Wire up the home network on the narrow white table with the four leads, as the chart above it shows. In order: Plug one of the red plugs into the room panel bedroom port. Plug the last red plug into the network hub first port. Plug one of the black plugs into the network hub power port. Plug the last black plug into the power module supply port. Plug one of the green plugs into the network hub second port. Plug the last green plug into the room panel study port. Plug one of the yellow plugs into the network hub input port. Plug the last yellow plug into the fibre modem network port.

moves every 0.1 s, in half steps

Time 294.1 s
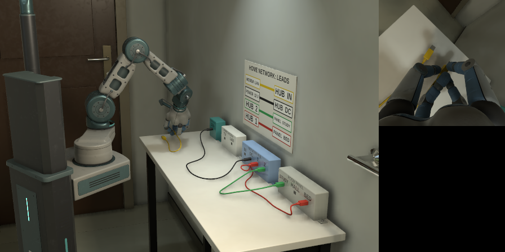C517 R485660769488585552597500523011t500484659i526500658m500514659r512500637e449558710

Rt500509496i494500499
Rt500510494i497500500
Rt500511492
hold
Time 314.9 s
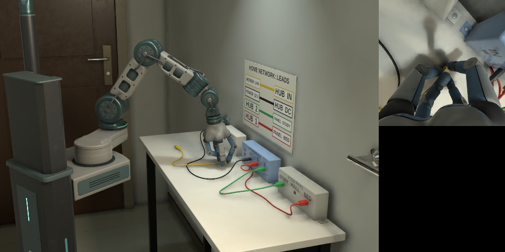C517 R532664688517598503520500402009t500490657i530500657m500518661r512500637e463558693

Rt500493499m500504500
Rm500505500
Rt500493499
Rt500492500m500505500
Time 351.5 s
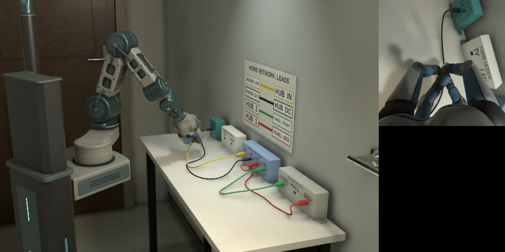C517 R508654722542576549575500434012t500483658i522500658m500513659r512500637e438550692

R524500488502538498500m500490495e474502512
R524500490502536496500t500504497m500490494e478502512
R530500490500536496500t500506499m500491495e486500516
R534502490500534498500e496500516
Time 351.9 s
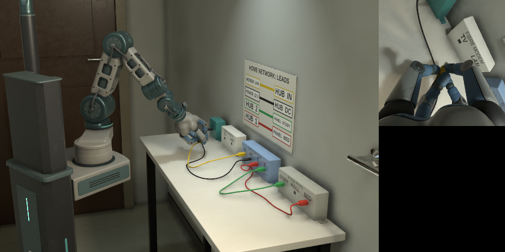C517 R513654720554575538558500418010t500481657i523500658m500511657r512500637e434550695

R540502490502532498500
R548504491502530496500
R554504495500524496500
R554506497500520498500
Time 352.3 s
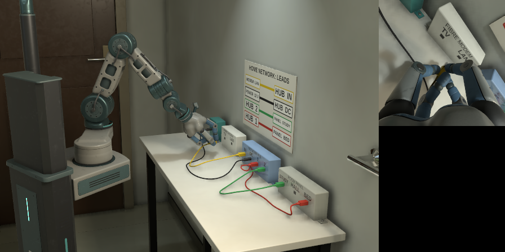C517 R525655718563573525537500407010t500482658i523500658m500511657r512500637e438552698

R548506499500516498500
R538506500500510498500
R526506502500506500500
R516504502
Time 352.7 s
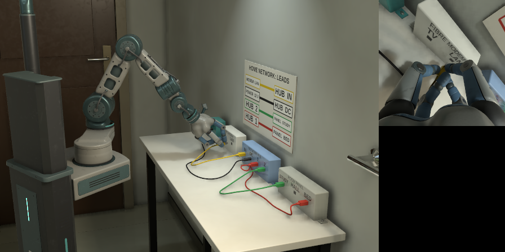C517 R533657718565573521530501405010t500482658i523500658m500512657r512500637e444554700

hold
hold
hold
R504500500500498500500
R508500500500496500500
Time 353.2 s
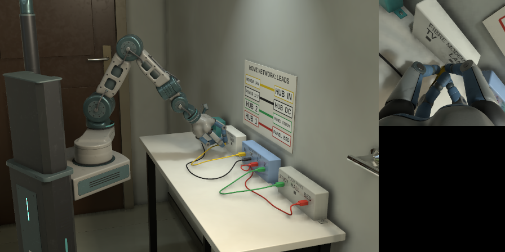C517 R533657718565573521531500405010t500482658i523500658m500512657r512500637e445554700

R510500498500496502500
R510500498500496502500
R510500498502496502500
R508498498502496502500
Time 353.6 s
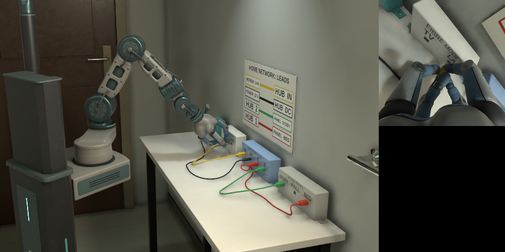C517 R536657718563574523534501406010t500482658i523500658m500511657r512500637e447555699

R504498498
R502500500
hold
hold
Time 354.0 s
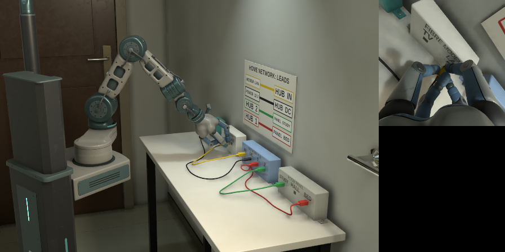C517 R536657718562574524535502406010t500482658i523500658m500511657r512500637e448555699

hold
R502498500
R506498500
R508500500
R506500502
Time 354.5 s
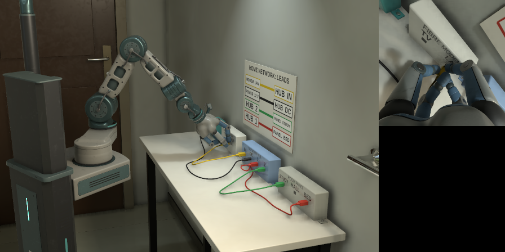C517 R537657718562574524534502406010t500482658i523500658m500511657r512500637e448555699

R506498502
R506498502t500504499i499500500m500501500
R506500502t500506498
Rt500508498
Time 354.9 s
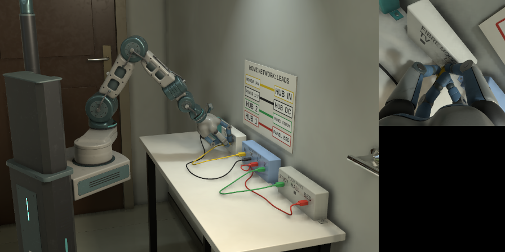C517 R538656718562574524534502406011t500484658i522500658m500514658r512500637e449555699

R502500500t500508498m500496499
R502500500t500506498m500492497
Rt500504498
hold
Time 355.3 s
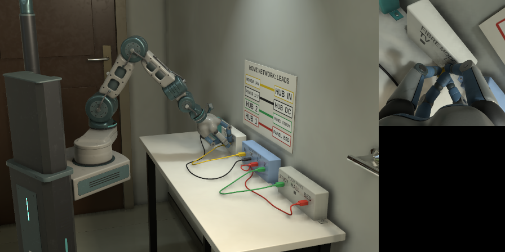C517 R538656718562574524535502406010t500486658i522500657m500516659r512500637e449555699

R502500502502502498500
R502500504502502494500
R500502504502500492500
R500502504502500492500
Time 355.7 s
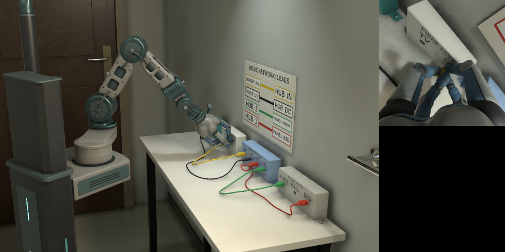C517 R538656718565572525534501406010t500486658i522500657m500516659r512500637e449556699

R500502506504500492500
R500502506504500492500
R502500504t500497500m500494497
Rt500496500m500491496
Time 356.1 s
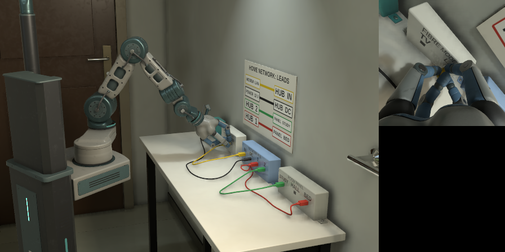C517 R538657719568568526534502406011t500485658i522500657m500515659r512500637e449556699

Rt500495499m500489494
Rt500498499m500489494
Rt500502499m500490495
Rt500507499m500492497
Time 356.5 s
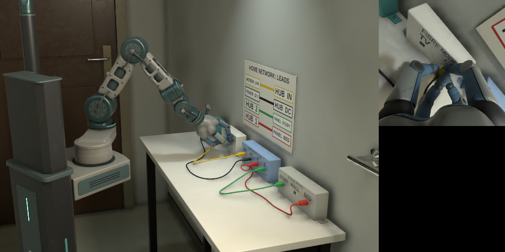C517 R539657719569568526534502406012t500479658i522500657m500510656r512500637e449556699

hold
hold
R502502500500500496500t500507498m500502501
R502502498502500494500t500510497m500502501
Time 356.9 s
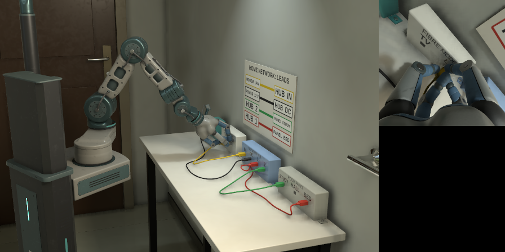C517 R538657719569567526534502406011t500481659i522500657m500511658r512500637e449556699

R504502498502498494500t500512496m500502500
R504502498502500494500t500511495m500499498
Rt500508496m500494497
R504500498500500498500t500503497m500488495
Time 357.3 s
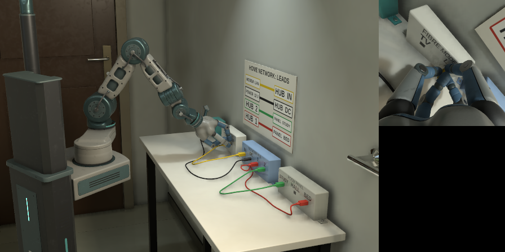C517 R538657719572564527534502406010t500489656i522500657m500518659r512500637e450557698

hold
hold
hold
hold
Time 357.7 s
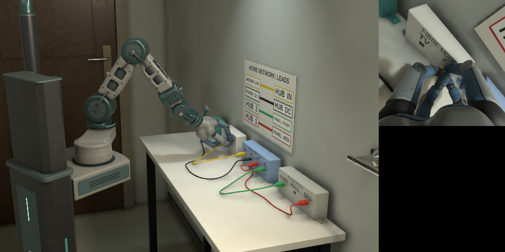C517 R539657719572564527534501406010t500486656i522500657m500516659r512500637e450557698

R502500500500500498500
R502500502500500496500
R500500504502500496500
R500500504502500494500
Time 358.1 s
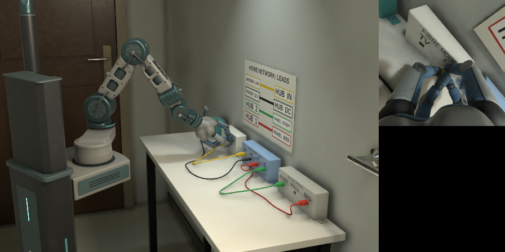C517 R539657719573562527534501406010t500486656i522500657m500516659r512500637e450557698

R502502504502500494500t500496502
Rt500494503
R502500504t500493504
hold
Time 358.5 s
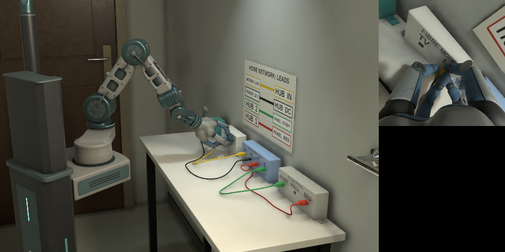C517 R539657719575561527534501406013t500480660i522500657m500511657r512500637e451558697

R500500504500498498500t500501501m500493497
Rt500506497m500493496
Rt500511494m500493496
Rt500513493
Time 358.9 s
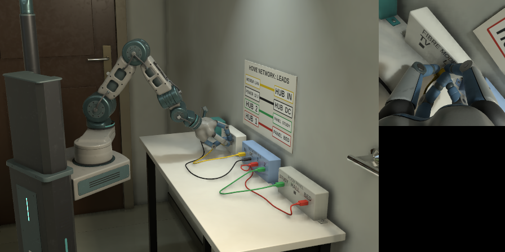C517 R539657719575560528534501406010t500481659i522500657m500511657r512500637e451558697

Rt500514492
Rt500515491
Rt500515491
Rt500515492
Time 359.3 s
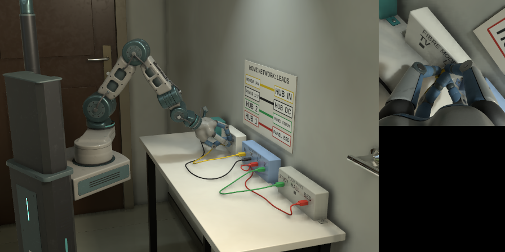C517 R539657720575560528534501406010t500485656i522500657m500514658r512500637e451558697

hold
R498500500502500496500
R498502500504500494500
R498502500504500492500
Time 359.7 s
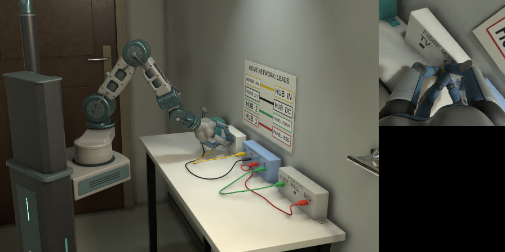C517 R539657720577557529534501406010t500486656i522500657m500515658r512500637e451559697

R498500500502500492500
R498500498502500494500
R498500496502500496500
R498500496
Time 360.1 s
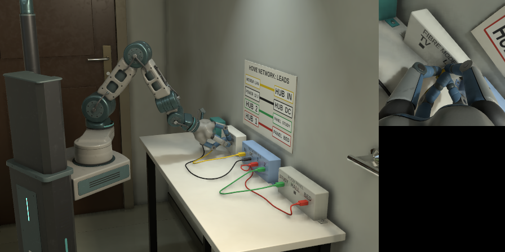C517 R539657719579554529534501406010t500486656i522500657m500515658r512500637e452560696

R498500496500500498500
hold
hold
hold
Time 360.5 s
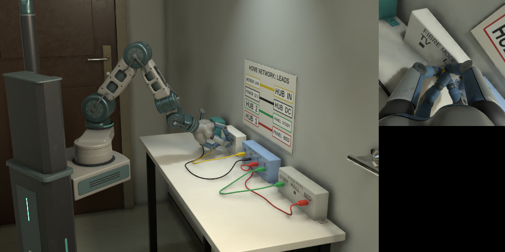C517 R538657719579553529534500406010t500487656i522500657m500515659r512500637e453560695

hold
hold
hold
hold
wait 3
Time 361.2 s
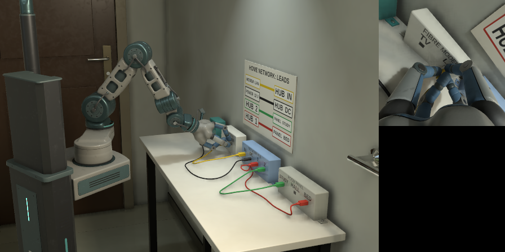C517 R538657719579553529534501406009t500487656i522500657m500516659r512500637e453560695

hold
hold
hold
hold
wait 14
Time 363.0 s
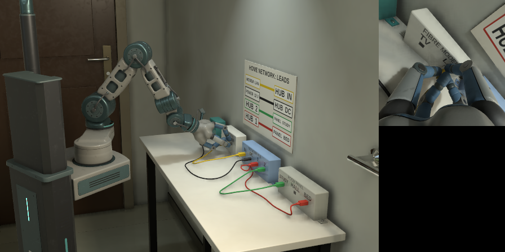C517 R538657719579553529534501406009t500487656i522500657m500516659r512500637e453560695

hold
hold
hold
hold
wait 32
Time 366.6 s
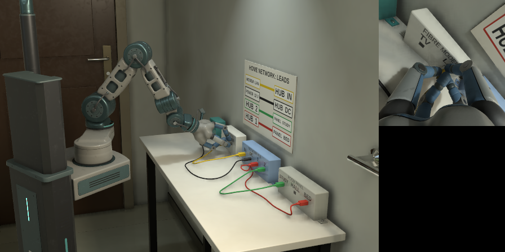C517 R538657719579553529534501406009t500487656i522500657m500516659r512500637e453560695

hold
hold
hold
hold
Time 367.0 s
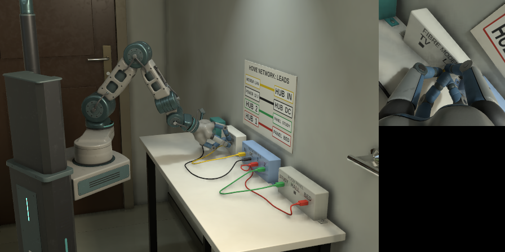C517 R538657719579553529534501406009t500489655i522500657m500518660r512500637e453560695

hold
hold
R494502498500498502500
R486502496498498506500
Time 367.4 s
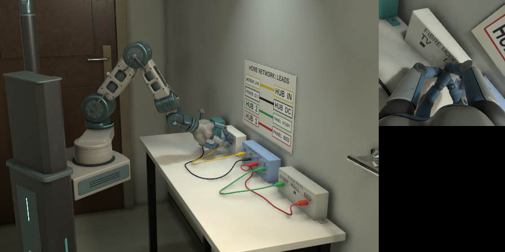C517 R537657719579554530535501406009t500490654i522500657m500518660r512500637e452560695

R478504492496500512500
R474508492494500516500
R470514490492498518500
R466518490492498522500
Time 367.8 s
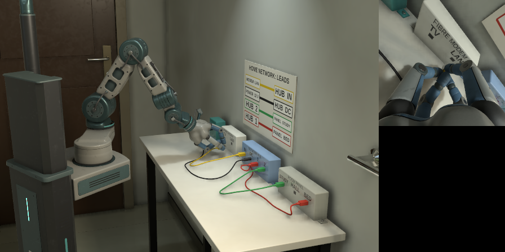C517 R531660717571565527536500407009t500490654i522500657m500518660r512500637e449557696

R466520492492498524500
R466520494490498524500
R472518494490498524500
R480512496490496524500
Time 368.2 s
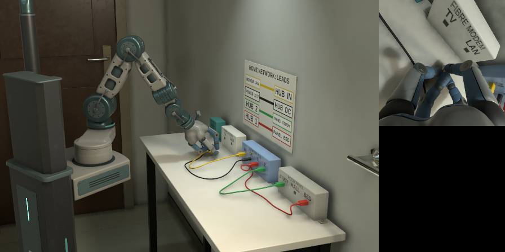C517 R524664715558578524537500407009t500490654i522500657m500518660r512500637e446555697

R490506496488496528500
R498502498488498530500
R502500500486498532500
R502500500486498532500
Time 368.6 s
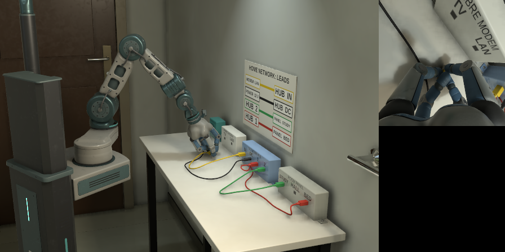C517 R523665715539591516539500408009t500490654i522500657m500518660r512500637e447554700

R500502502488498528500
R500502502492498522500
hold
hold
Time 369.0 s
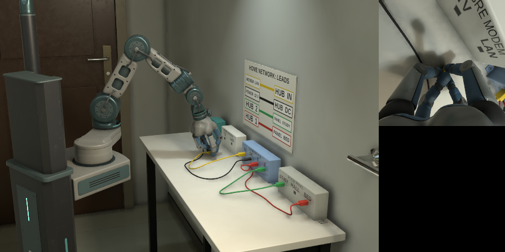C517 R523664715527595512540500408009t500490654i522500658m500518660r512500637e451555702

hold
hold
Rt500495501m500498498
Rt500492500i501500500m500505500
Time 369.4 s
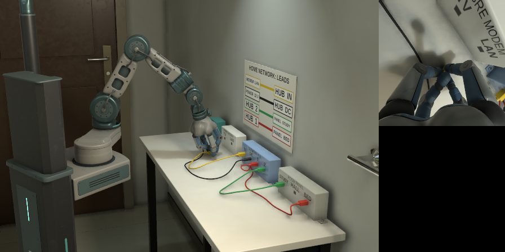C517 R523665715527595512540500408011t500488654i522500658m500518660r512500637e451555702

Rt500493499
Rt500493498
Rt500500499
Rt500503501
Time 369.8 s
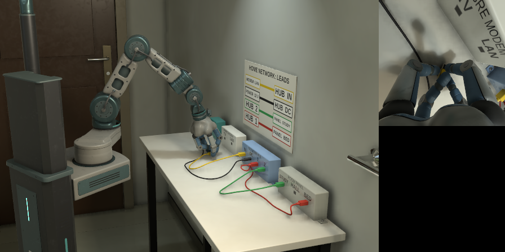C517 R523665715527595512540500408019t500482653i523500658m500520659r512500637e451555702

Rt500505501i499500500m500504500
hold
Rm500504500
hold
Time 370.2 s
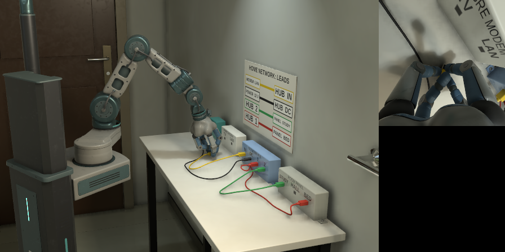C517 R523665715527595512540500408017t500486654i522500658m500522658r512500637e451555702

Rm500503500
Rm500503500
Rt500501501m500503500
R500494500498496502500m500503500
R502490498498492504500i499500499
R502484498498486504500
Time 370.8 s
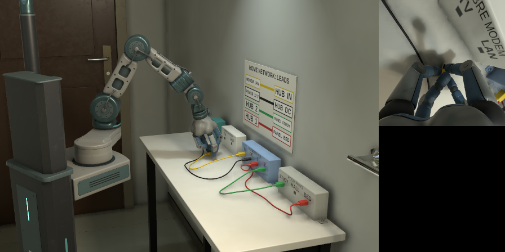C517 R523664715526596512543500410021t500487655i522500658m500527658r512500637e452555701

R498482496496480506500t500496502i500500499
R496484490494474508500t500495502i501500501
R496488486494472510500t500495502i501500501
R496490484494470512500t500497501
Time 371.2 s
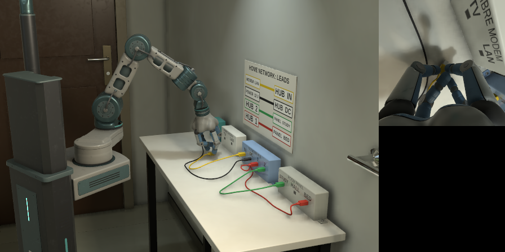C517 R522661713518598512558500419025t500483657i522500657m500527658r512500637e453554700

R494490484492470510500t500498501
R494492488494476508500
R496494492496482506500
Rt500499500
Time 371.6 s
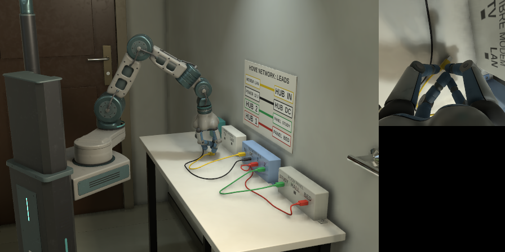C517 R521659710510599511572500431027t500481657i522500658m500527658r512500637e455554699

hold
R500500500500500500500
hold
Rt500502500i505500499m500494500
hold
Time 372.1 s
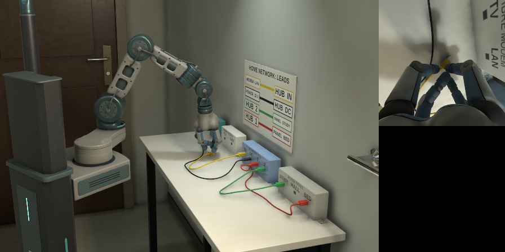C517 R521659710510599510573500432025t500481657i524500657m500525658r512500637e455554699

Ri505500499m500494500
Ri505500500m500494499
Rm500496499
hold
hold
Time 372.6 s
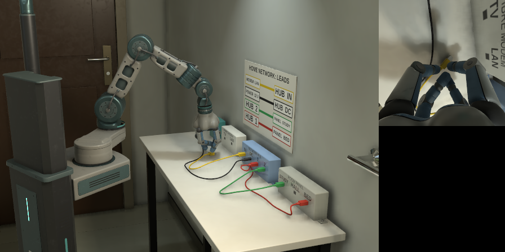C517 R521659710510599510573500432017t500482657i530500657m500518657r512500637e455554699

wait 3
R504502506498498500500
R508504514498498502500
R508508516498498502500
R508512514498498502500
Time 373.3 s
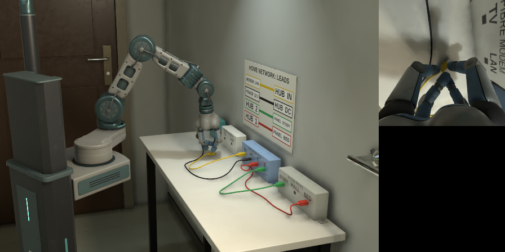C517 R522660712508599509574500433017t500482657i530500657m500518657r512500637e457555700

R506516508
R504518502
R500516500
R498514500500500498500
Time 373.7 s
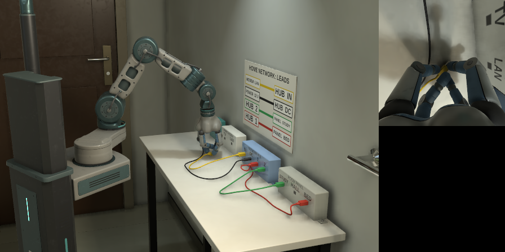C517 R523663713508599509574500433017t500482657i530500657m500518657r512500637e459556701

R498512500
R498508498
R500504498
R500502500502500500500
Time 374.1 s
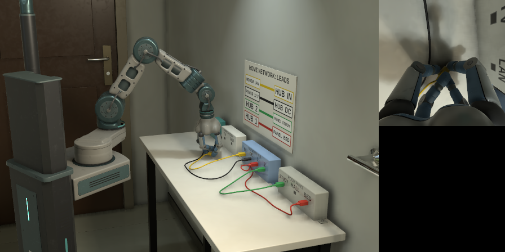C517 R523665713509599509574500433017t500482657i530500657m500518657r512500637e460557701

R500502500i501500501
hold
Rt500502500i504500501
Ri506500501
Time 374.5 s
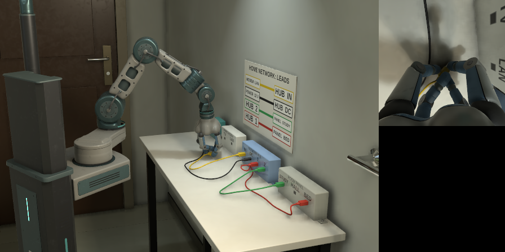C517 R523665713509599510574500433016t500483657i531500657m500518657r512500637e460557701

Ri507500500
hold
Ri502500498
Rt500501500i498500499
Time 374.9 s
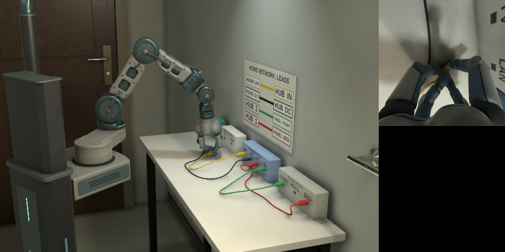C517 R523665713509599510574500433015t500484657i537500657m500518657r512500637e460557701

Ri496500499m500499500
Ri496500500
Rm500499501
Rt500500501
hold
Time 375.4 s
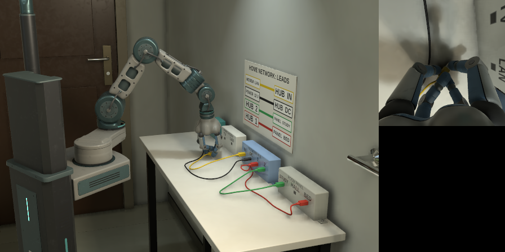C517 R523665713509599510574500433014t500484658i533500657m500517658r512500637e460557701

hold
Rt500500499m500500499
Rm500494499
Rt500499498m500495500
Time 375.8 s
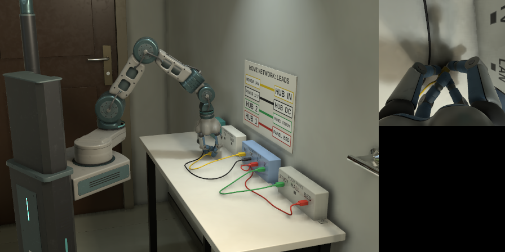C517 R523665713509599510574500433013t500484657i532500657m500516658r512500637e460557701

Rt500499498m500495500
Rm500495500
R498502502500500500500t500502499m500495499
Rt500503501m500494499
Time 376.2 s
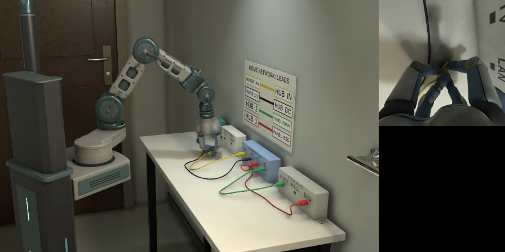C517 R523665713509599509574500433012t500482656i532500657m500514659r512500637e460557701

Rt500506501m500492497
Rt500507501m500491496
R500504500t500508500
Rt500508498m500493496
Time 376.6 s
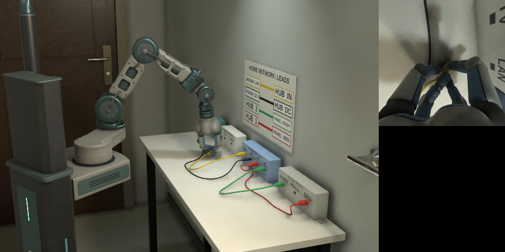C517 R522665713509599510574500433010t500485660i532500657m500514660r512500637e459557701

Rt500507496m500493496
Rt500502496m500493496
Rt500496498m500492495
R500502500t500498495m500489493
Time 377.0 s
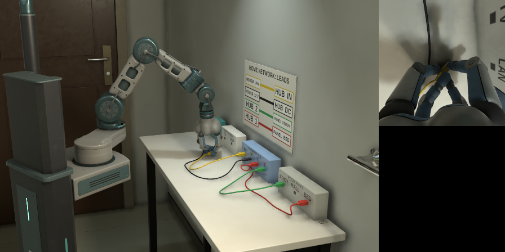C517 R523665713509599510574500433011t500482658i532500657m500513658r512500637e460557701

R498500500504502496500t500500495m500488493
R498494500508504492500t500504495m500489494
R500490498514504486500t500509498m500491496
R500488498520506482500t500512500m500493498
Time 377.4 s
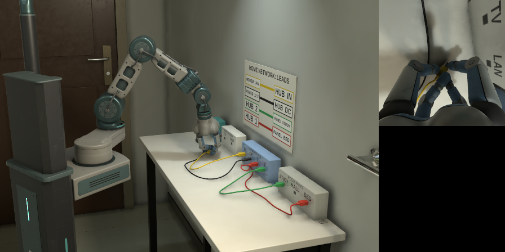C517 R523664713517597517572500431010t500481656i532500657m500510656r512500637e457555699

R500488498522506480500m500495500
R502486498520506480500
R502486500520506478500
R502488500520508480500
